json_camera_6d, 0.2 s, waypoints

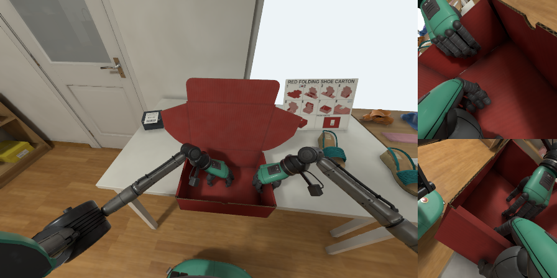R 221 201 559, 10 73 67, -99 1 15, 7, tips 16 38 122, 21 60 124, 4 60 125, -12 60 122, -28 60 109. L 44 194 611, 1 72 69, -100 1 1, 53, tips 17 -13 124, 21 -81 125, 4 -82 125, -13 -83 121, -28 -85 109. Base. Head 7 39. Camera 1357, -1 -73 -68
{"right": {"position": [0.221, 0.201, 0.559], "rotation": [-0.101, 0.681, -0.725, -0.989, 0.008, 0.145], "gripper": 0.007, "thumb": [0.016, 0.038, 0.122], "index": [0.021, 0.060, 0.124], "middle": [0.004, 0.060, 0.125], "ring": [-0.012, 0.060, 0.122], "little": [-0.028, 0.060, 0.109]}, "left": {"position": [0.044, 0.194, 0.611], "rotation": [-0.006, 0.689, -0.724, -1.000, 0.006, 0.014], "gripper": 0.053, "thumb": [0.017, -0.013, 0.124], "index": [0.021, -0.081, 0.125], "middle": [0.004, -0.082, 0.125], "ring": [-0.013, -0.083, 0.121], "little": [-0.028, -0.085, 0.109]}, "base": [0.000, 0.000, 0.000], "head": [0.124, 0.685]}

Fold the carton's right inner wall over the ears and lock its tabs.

{"right": {"position": [0.221, 0.200, 0.560], "rotation": [-0.103, 0.679, -0.727, -0.989, 0.008, 0.148], "gripper": 0.000, "thumb": [0.017, 0.053, 0.116], "index": [0.020, 0.053, 0.121], "middle": [0.004, 0.055, 0.123], "ring": [-0.012, 0.056, 0.120], "little": [-0.028, 0.058, 0.109]}, "left": {"position": [0.044, 0.193, 0.613], "rotation": [-0.006, 0.682, -0.732, -1.000, 0.015, 0.022], "gripper": 0.056, "thumb": [0.015, -0.012, 0.124], "index": [0.021, -0.082, 0.125], "middle": [0.004, -0.082, 0.125], "ring": [-0.013, -0.083, 0.121], "little": [-0.027, -0.085, 0.109]}, "base": [0.000, 0.000, 0.000], "head": [0.110, 0.686]}
